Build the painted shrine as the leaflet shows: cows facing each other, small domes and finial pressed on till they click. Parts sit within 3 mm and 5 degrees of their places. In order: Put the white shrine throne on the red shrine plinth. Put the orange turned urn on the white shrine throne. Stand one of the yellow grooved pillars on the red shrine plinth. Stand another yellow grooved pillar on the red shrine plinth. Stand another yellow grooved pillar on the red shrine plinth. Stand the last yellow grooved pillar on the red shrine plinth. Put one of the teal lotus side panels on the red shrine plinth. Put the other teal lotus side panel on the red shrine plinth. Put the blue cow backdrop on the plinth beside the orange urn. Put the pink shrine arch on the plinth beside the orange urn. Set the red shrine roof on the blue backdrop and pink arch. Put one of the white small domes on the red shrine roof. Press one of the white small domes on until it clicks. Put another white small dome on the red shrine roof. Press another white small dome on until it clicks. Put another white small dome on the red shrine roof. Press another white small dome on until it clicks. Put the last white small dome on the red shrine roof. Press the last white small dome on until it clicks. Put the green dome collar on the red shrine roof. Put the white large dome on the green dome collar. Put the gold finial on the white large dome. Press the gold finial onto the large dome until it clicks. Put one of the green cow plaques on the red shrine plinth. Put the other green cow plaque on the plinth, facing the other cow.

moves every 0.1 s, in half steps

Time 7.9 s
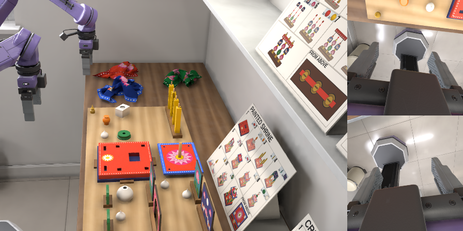C530 R403670543500600500508500400094e348633482 L425682655500600500508500400094e354608695

hold
B500500494
B500500479
R499500498 B500500460
L500500496 B500500446
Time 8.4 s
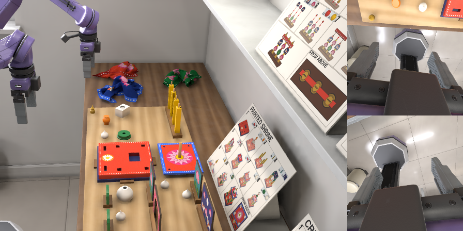C530 R398670536500600500501500400094e341633480 L428682646500600500501500400094e358608692

B500500442
L499498494 B500500448
B500500464
L500500504 B500500484
L501500508
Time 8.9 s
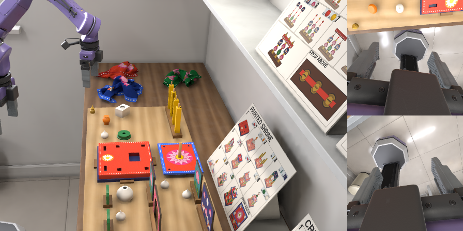C530 R388670523500600500488500401094e322634475 L432682628500600500488500401094e371608682

hold
R502500504
hold
R499500498
hold
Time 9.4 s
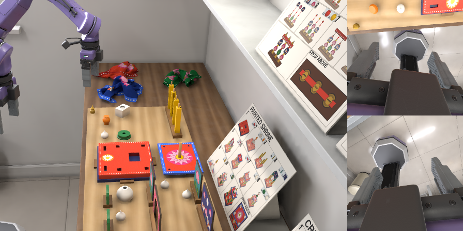C530 R388670524500600500488500401094e322633475 L433682629500600500488500401094e371608682

hold
hold
B504500500
B516500500
B532500500
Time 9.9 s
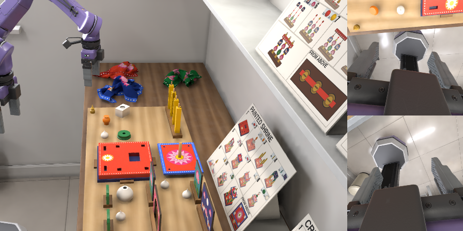C530 R391670523501600500488500401094e325633475 L435681629501600500488500401094e373608682

B546500500
B555500501
B560500501
B560500501
B555500500
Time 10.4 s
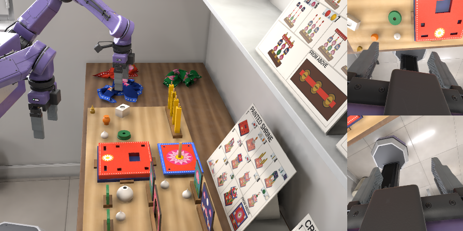C530 R418670520500600500488500401094e352633472 L462683626500600500488500401094e399608679

B544500500
B529500500
B513500500
hold
hold
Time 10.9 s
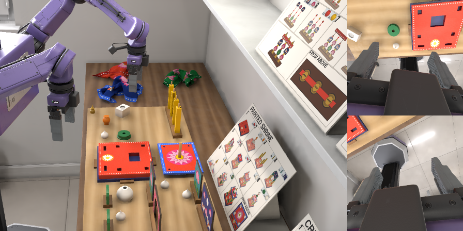C530 R431670519500600500488500401094e365633470 L475682624500600500488500401094e412608677

hold
hold
hold
hold
hold
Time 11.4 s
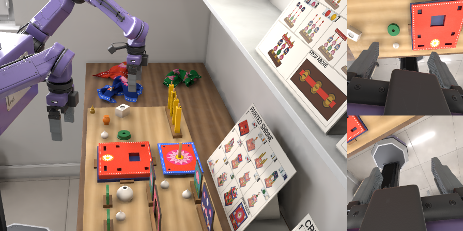C530 R431670519500600500488500401094e364633470 L475682624500600500488500401094e412608677

hold
L494514516500504500480
L491532535500508500500
L484556562500512500500
L478572582500516500500
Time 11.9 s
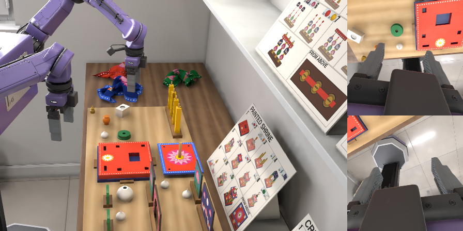C530 R431670519500600500488500401094e364633470 L473687629500600500484500401074e412609681

L471584596500520500500e485534584
L469590602500522500500e485542588
L469594602500522500500e481548590
L469594602500522500500e478550587
L467596603500522500500e476554583
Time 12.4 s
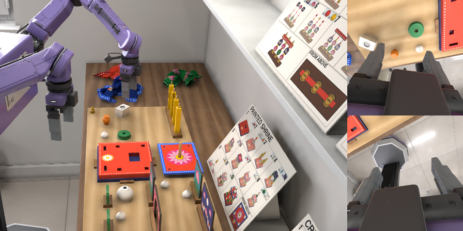C530 R430670519500600500488500401094e364633470 L467705649500600500470500404074e408616697

L468594604500522500500e473560582
L468594604500522500500e469562578
L468594604500522500500e466566575
L468596604502522499500e461570570
L469594602502522499500e458572567
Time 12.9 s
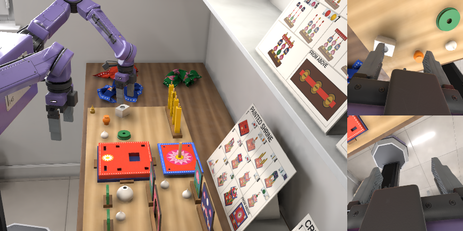C530 R430670519500600500488500401094e364633470 L461723669500600499457500410074e402628713

L471586592502520499500e460570557
L475574581501518502500e462562548
L480558564501514502500
L486542548
L493524527502506499500
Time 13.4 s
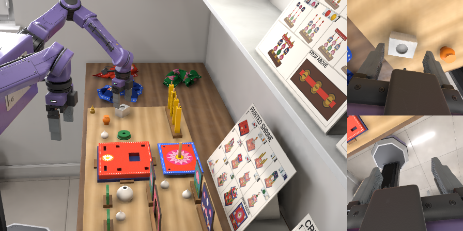C530 R430670519500600500488500401094e364633470 L457736683500600499448499415074e395640722

hold
L498504505
hold
hold
hold
L502518499
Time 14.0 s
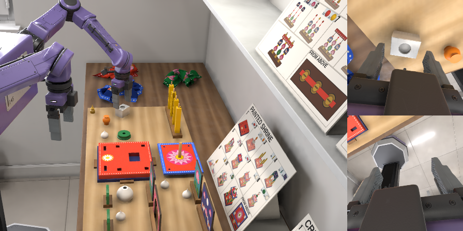C530 R430670519500600500488500401094e364633470 L457736684500600500447500415074e394641723

L504534498
L504544498
L503542501
L502528499
hold
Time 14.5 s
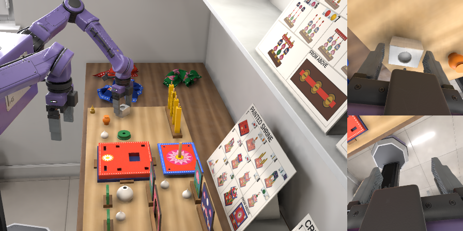C530 R430670519500600500488500401094e364633470 L457743684500600500447500415074e398642721

L500504500500500500500
hold
L500500500
hold
L500500500500500500460
L498500501500500500460
